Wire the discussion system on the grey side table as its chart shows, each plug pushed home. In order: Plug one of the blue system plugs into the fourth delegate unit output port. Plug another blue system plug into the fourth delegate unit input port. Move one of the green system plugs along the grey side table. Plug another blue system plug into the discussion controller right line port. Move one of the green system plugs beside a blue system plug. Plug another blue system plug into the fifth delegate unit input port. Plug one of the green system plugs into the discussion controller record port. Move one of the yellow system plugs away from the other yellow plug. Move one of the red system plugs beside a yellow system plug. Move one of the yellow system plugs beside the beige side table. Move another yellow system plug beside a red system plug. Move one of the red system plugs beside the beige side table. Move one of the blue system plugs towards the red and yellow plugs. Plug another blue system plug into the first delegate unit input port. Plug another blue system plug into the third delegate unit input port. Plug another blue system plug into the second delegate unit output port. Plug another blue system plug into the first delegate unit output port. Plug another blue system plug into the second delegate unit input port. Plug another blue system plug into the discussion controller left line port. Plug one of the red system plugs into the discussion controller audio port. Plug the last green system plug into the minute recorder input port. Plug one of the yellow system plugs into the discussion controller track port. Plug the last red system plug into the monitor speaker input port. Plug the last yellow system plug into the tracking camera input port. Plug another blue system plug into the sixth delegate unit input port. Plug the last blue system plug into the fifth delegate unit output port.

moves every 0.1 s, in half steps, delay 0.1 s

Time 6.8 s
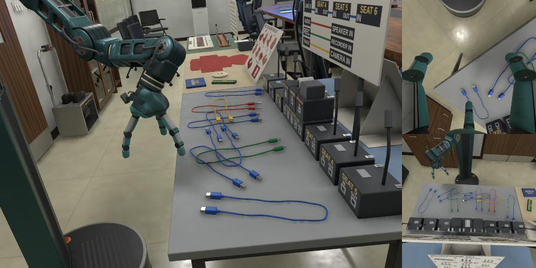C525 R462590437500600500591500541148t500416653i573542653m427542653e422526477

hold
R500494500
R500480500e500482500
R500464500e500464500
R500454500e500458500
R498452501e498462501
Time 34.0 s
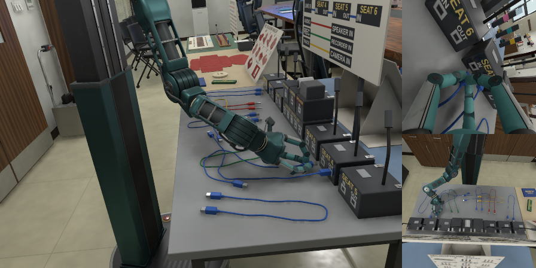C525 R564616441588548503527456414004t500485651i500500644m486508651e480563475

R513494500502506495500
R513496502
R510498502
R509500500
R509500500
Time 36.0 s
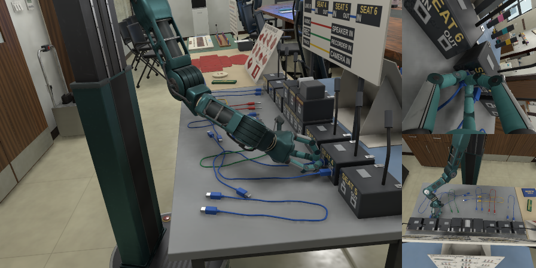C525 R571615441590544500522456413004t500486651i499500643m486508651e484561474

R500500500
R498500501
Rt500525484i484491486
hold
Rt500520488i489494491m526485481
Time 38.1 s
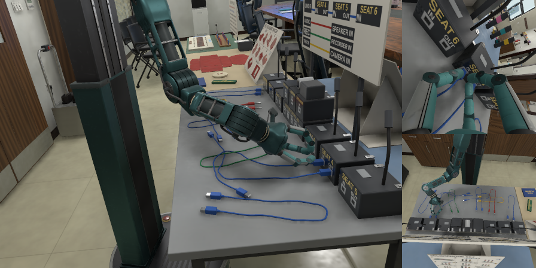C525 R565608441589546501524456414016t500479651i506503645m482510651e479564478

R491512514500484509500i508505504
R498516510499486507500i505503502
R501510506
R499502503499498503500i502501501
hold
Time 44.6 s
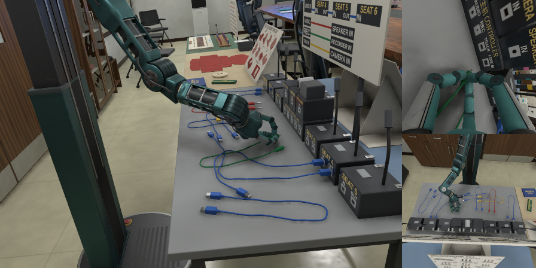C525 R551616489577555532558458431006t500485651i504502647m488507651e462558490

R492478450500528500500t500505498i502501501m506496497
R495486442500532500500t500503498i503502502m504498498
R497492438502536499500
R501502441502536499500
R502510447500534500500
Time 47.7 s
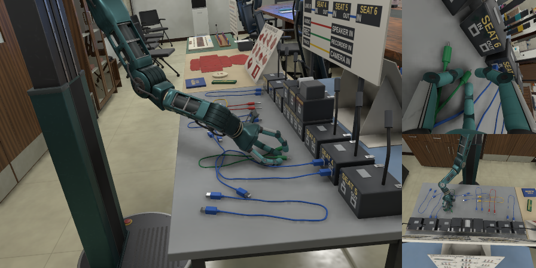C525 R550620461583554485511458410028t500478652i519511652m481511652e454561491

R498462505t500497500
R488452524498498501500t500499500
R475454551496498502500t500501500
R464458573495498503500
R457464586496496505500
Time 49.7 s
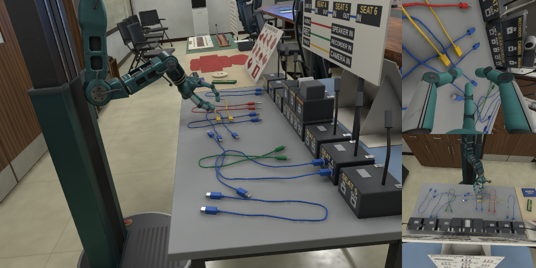C525 R501603541576564488533446422029t500477653i520511652m480511652e405569506

R419502569504486500500
R412504561505482497500
R408504557509480495500
R405504552512478496500
R403504548512476496500
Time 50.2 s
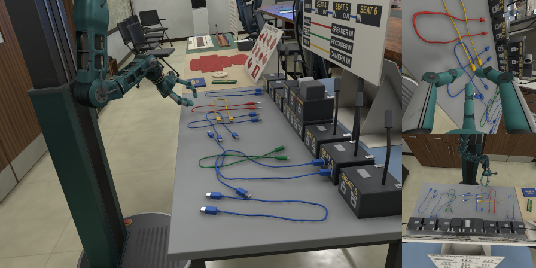C525 R478603560578562501543448426029t500477653i520511652m480511652e408566489

R402506546513474495500
R406508545514474497500
R410508540512476498500
R417506536512478498500
R433504528511482499500
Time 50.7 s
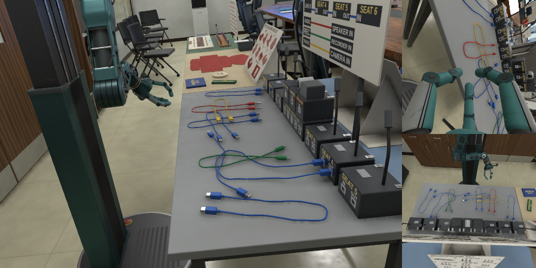C525 R452605573577558526557455431029t500477653i520511652m480511652e427564480

R449504520508486498500
R472502510504492500500
hold
hold
hold
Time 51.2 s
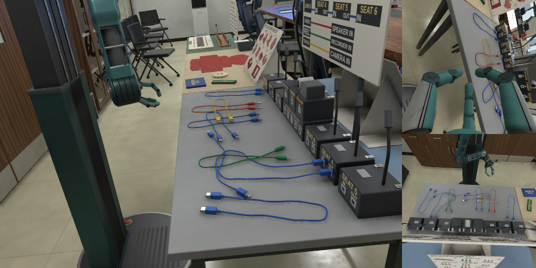C525 R440605578575555538563458435029t500477653i520511652m480511652e435565484

R500496500
R500482500e500482500
R500468500e500466500
R500466500e500460500
R500474500e500470500
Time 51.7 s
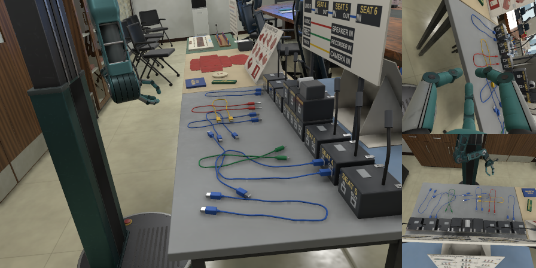C525 R441601578575555538563459435029t500477653i520511652m480511652e435561484

hold
hold
hold
hold
R500498500
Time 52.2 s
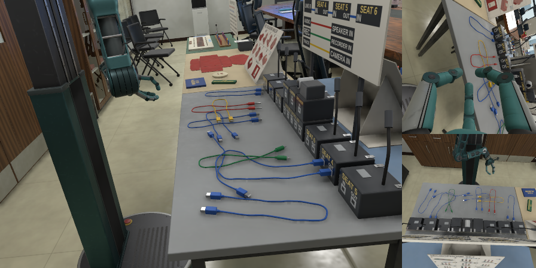C525 R441598578575555538563458435029t500477653i520511652m480511652e435557484

hold
B500500495
B499500487
B498500477
B497500468
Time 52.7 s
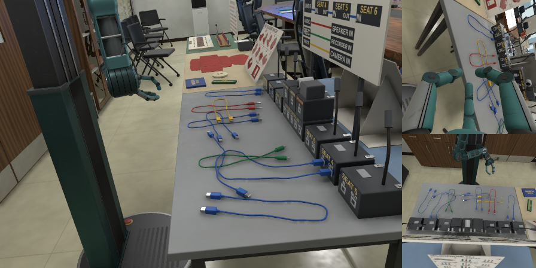C525 R442598577575555536562458433029t500477653i520511652m480511652e434557483

B497500459
R500500500 B496500451
B495500445
B495500439
B494500433
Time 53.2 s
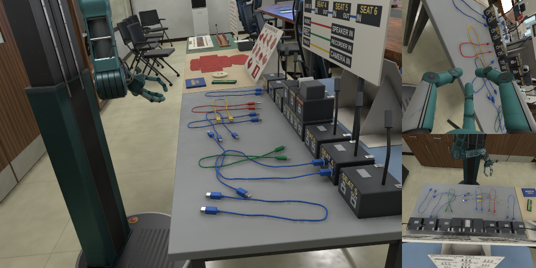C525 R450598569581555522549458424029t500477653i520511652m480511652e427557479

B494500427
B493500422
B493500420
B493500418
B493500416
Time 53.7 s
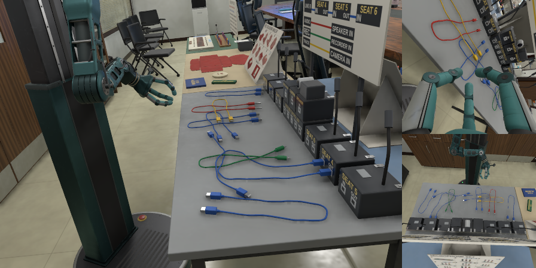C525 R461598554584555499526458413029t500477653i520511652m480511652e414557473

R502500499 B492500416
B492500417
B493500420
B494500423
R500500500 B494500428
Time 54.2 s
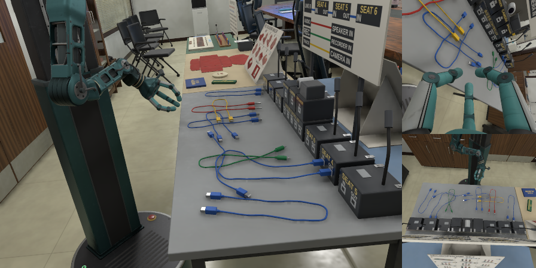C525 R467598535580555474499458409029t500477653i520511652m480511652e398557472

B494500434
B494500440
B495500448
B495500455
B496500464
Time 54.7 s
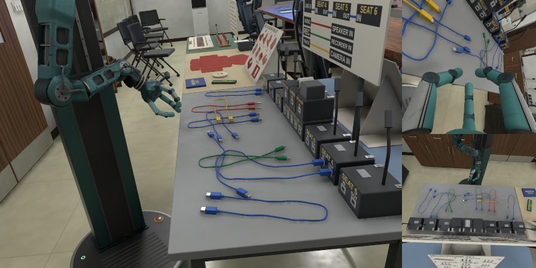C525 R467598520572555457479458412029t500477653i520511652m480511652e385557474

B497500473
R501500502 B498500483
B499499492
B504499497
B513499495
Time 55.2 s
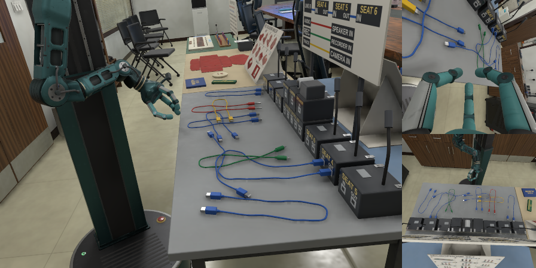C525 R467598515568555451472458414029t500477653i520511652m480511652e381557476

B524499492
B535500491
B546500488
B554499481
B559499476
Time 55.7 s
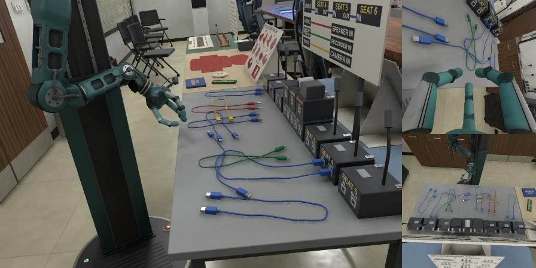C525 R475598494565555447466458416029t500477653i520511652m480511652e385557463

B562499475
B564500474
B563500473
B560500472
B554500473
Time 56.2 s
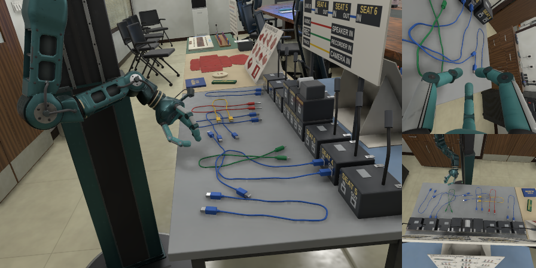C525 R486598453558555440457458420029t500477653i520511652m480511652e394557434

B547500477
B537500481
B527501486
B515501492
hold
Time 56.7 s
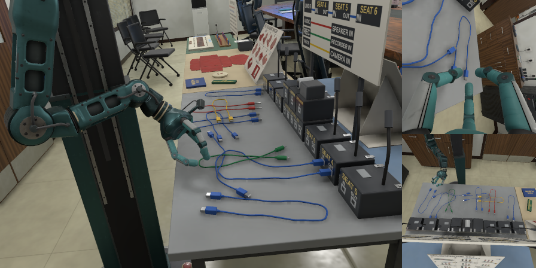C525 R491598428554555437452459423029t500477653i520511652m480511652e398557413

hold
hold
hold
hold
R513512500 B500500500
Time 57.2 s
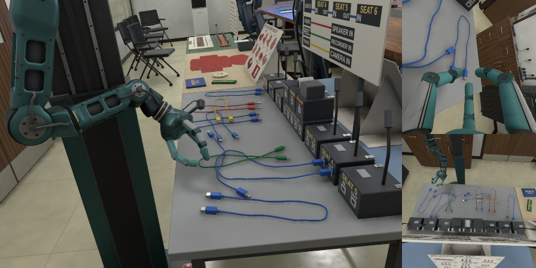C525 R491598428554555436451458423029t500477653i520511652m480511652e398557412

R528524506500498500500
R537534510
R542540512500498500500
R546540510500496500500
R542538507500496500500
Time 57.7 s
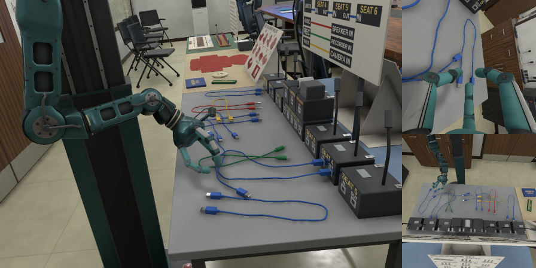C525 R500606430555554436452458423029t500477653i520511652m480511652e403560418

R535534507
R528526506500498500500
R515514503
hold
hold
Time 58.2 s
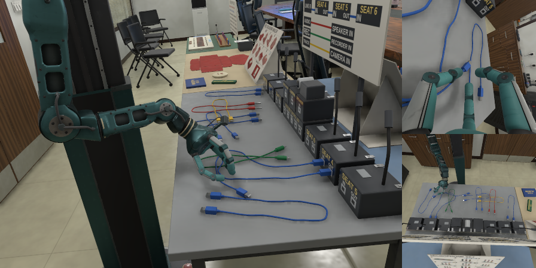C525 R507613431556554437454458422029t500477653i520511652m480511652e409562423

R508498489504500503500
R518500479506500503500
R526506473507500505500
R525510471508500507500
R522516473508500507500
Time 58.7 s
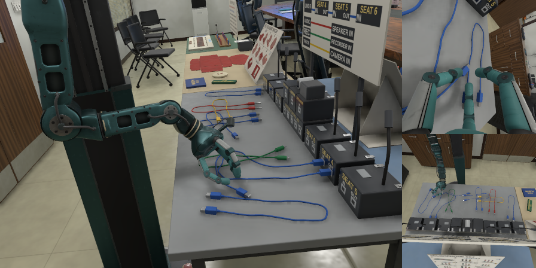C525 R512614426554559440455460420029t500477653i520511652m480511652e410562426

R518520477507500505500
R512522485
R507520492
R503516496
R502512499t500503500i498499500m502499500
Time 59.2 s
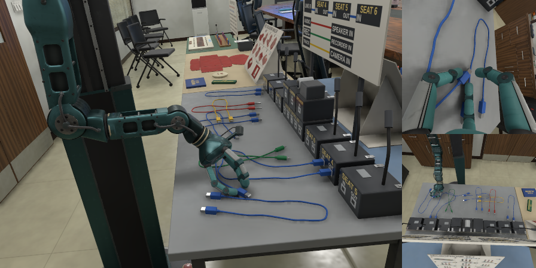C525 R515619422552563442456462419029t500477653i520511652m480511652e414563429

R500510500t500505500i493496500m506496500
R497510499t500506500i491495500m503498501
Rt500506500i496498500m503498501
R499504498t500501500m501500500
Rt500510494i488493492m515492491
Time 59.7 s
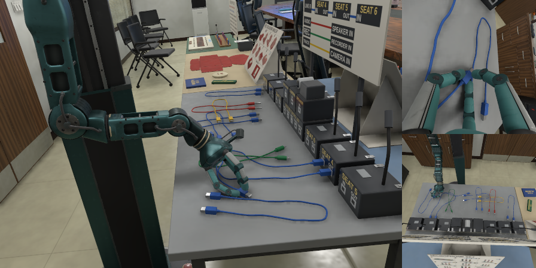C525 R515621422552563442456462419016t500483653i513508652m485509653e414563429

Rt500520488i476486482m527485480
Rt500526483i471483475m533481472
Rt500520489i486492490m527485481
R500500500501500502500t500521488i488493492m527485480
Rt500523486i486492490m530483476
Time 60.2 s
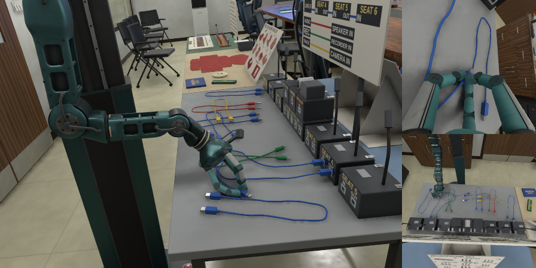C525 R515621422552563442456462419004t500485651i501501644m487507651e414563429

Rt500526484i483491487m533481473
R500502500
R500500500i484491487m533481472
R498488501
R496472505500498500500
R496456509500494500500t500521488i490495494m527484479
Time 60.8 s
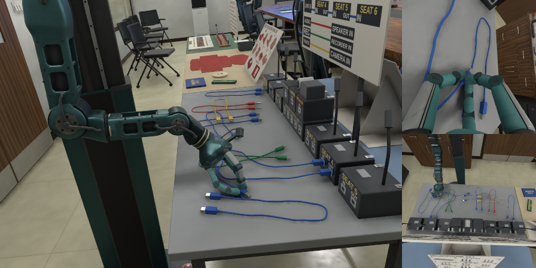C525 R515619422552563443457462419003t500485651i500500644m487507651e414563429

R498444514500494500500t500518490i493497497m524485483
R502434521500492500500i493497497m524485483
R505428531500490500500i493497496m524485482
R511420542498490501500t499520489i492496495m526484480
R515416551497488499500t499523486i489495492m529482476
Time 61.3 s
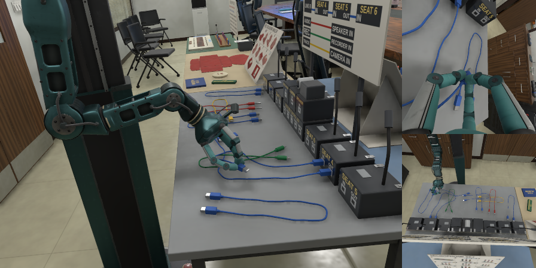C525 R515602428556563447463462415004t500484651i500500644m487507651e412563428

R520416560500486500500t499525485i486493490m531480473
R520420564500486500500t499526483i485492488m533479471
R521422566500484500500t499526483i485493488m532479471
R523424569500482500500t499524485i487494491m530480474
R524428571500480500500t499525485i486494491m531480473
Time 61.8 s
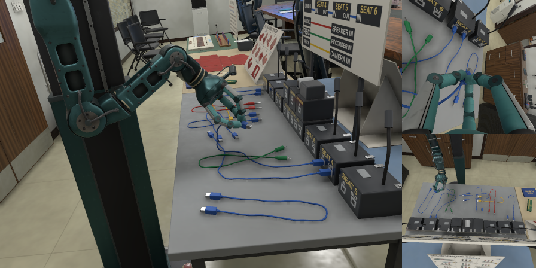C525 R520579446563563455475461411003t500485651i500500644m487507651e423564431

R525432575500478500500t499526484i485493489m532479471
R526446581500478500500t499524485i487494491m530480474
R527460590500476500500t499520489i492497496m525482480
R525480595501476502500t499518490i494498497m524483481
R526496597501478502500t499518490i494499497m524483481
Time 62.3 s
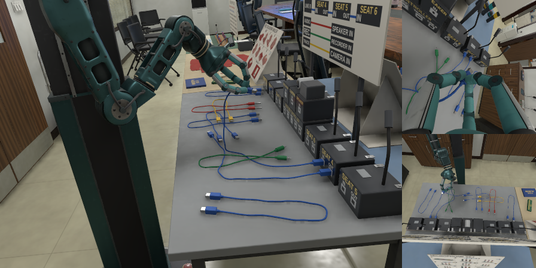C525 R528565469572563469495461408004t500484651i500500644m487507651e440562441

R526504602502478499500t499520489i493498496m526482479
R523508601502478499500t499523486i490496493m529480475
R520510600500478500500t499525484i487494491m531479471
R520516600500480500500t499526483i486494490m533478469
R519534594502482499500t499526483i486494490m533478469
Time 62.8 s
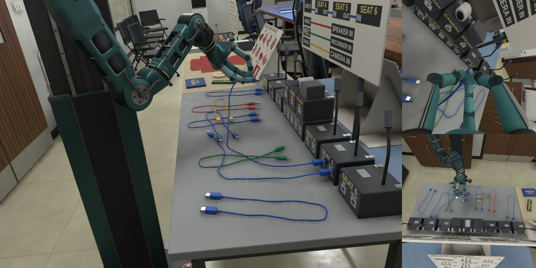C525 R534566497576563484513460409004t500485651i500500644m487507651e449557452

R517552584503482501500t499526483i486494490m533478469
R517570563503482501500t499526483i486494491m533478469
R522584538502482499500t499526483i486494491m533477469
R527590500502484499500t499526483i487494491m533477468
R532590465500486500500t499526483i487495491m533477468
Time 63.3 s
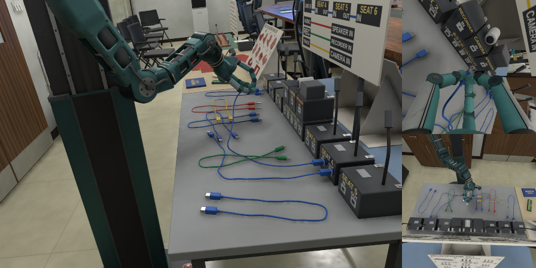C525 R540584515578563496527461412003t500485651i500500644m487507651e453555458

R536586443501490502500t499526483i487495491m533477468
R539580437503492501500t499526483i487495492m533477468
R545572443501494497500t499526483i487495492m533477468
R548564450500498496500t499526483i487495492m533477468
R549554459501500493500t499526483i488495492m533477467
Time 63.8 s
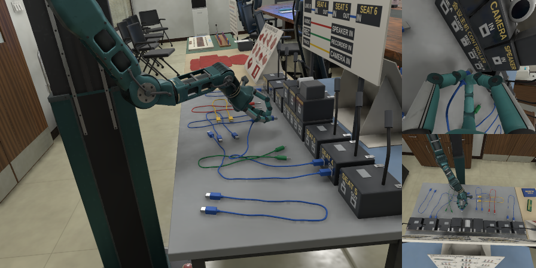C525 R551606501578562502534461414003t500485651i500500644m487507651e455556451

R546544467500500491500t498526483i488495492m533477467
R541532474500500491500t498526483i488495492m533477467
R532524479501500493500t498526483i488496493m533476467
R519514488t498526483i488496493m533476467
Rt498524485i491497495m531477470
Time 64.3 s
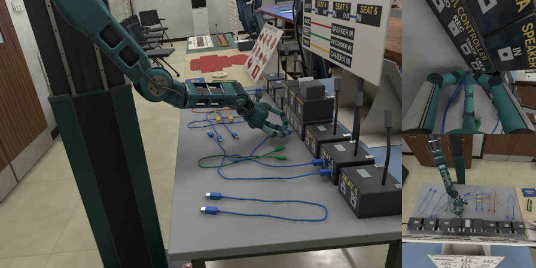C525 R562616493583556502531459414003t500485651i500500644m487507651e464552450

Rt498519490i498502501m526480478
Rt498519489i498502501m526480477
Rt498519489i498502501m526480477
Rt498519489i497501500m526480477
Rt498519489i496501499m526480477
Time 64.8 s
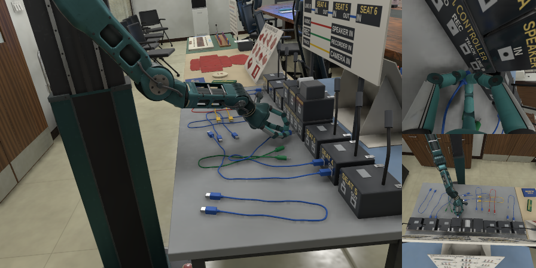C525 R562616493583556503531459414005t500484651i502501646m488507651e465551450

R500500500499500498500t498519489i495500498m526480477
R506500499500500496500t498519489i495500498m526480477
R512500498500502491500t498519489i495500498m526480477
R514498497501502493500t498519489i495500498m526480477
R509498500t498519489i495500498m526480477
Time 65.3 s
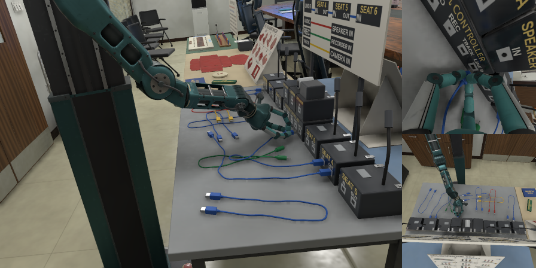C525 R564616493585553502528457414005t500484651i502501646m488507651e466551451

R509498500t498519489i495500498m526480477
R509500500t498519489i495500498m526480477
R509500500t498519489i495500498m526479477
R507500501t498519489i495500498m526479477
R507500501t498519489i495500498m526479477
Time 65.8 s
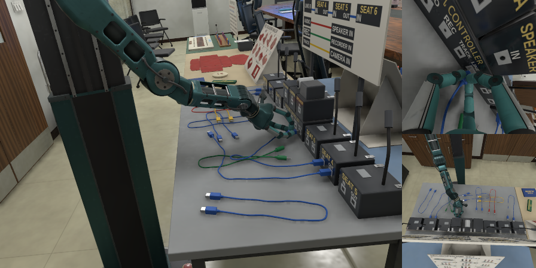C525 R567616493585553502528458414005t500484651i502501646m488507651e469549452

R511498499t498519489i495500498m526479477
R515498499t498521488i494499497m527479475
R518498500t498523486i491498494m530477471
R518500500t498526484i488496492m532476468
R520498499t498527483i486495491m533476466
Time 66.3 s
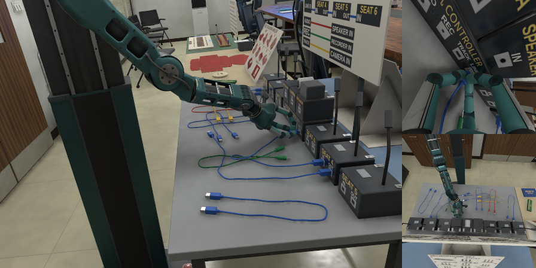C525 R568616493585553502529458414004t500484651i502501645m488507651e472546453

R522496500499500503500t498526484i487495492m532476469
R523496501501500506500t498526484i487495492m531477471
R523498501500500496500i481489484m531482475
R516502501500500487500
hold
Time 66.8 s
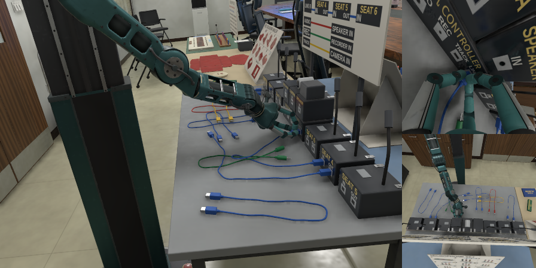C525 R570616493585553502529458414004t500485651i501501645m488507651e476542454

R513498500501500502500
R507498501500500504500
R500498500
R497498499
hold
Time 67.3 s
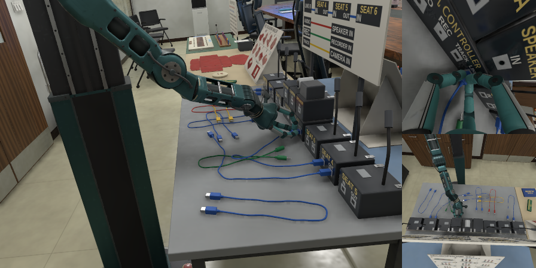C525 R570616493585552502528458414004t500485651i501501645m487507651e474545453

hold
Rt500518490i488493490m523486484
Rt500506497i496498497m509495496
Rt500499500i501500500m499500500
Rt500499500i501501500
Rt500499499i502501500m499501499
Rt500499499i503501500
Ri502501501
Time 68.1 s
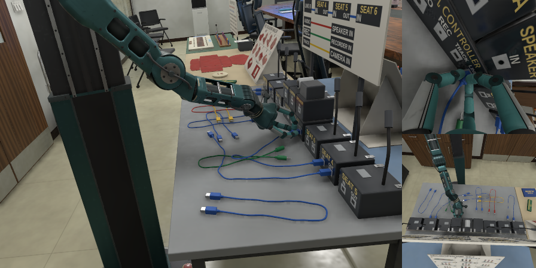C525 R570616493585552502528458414009t500482651i502501645m485509651e473545453

hold
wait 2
R489486501t500496501i508505503m497502501
R478472500i512507505m495503501
R463458494500502500500i513507505
R452454482500506500500t500499501i509505504
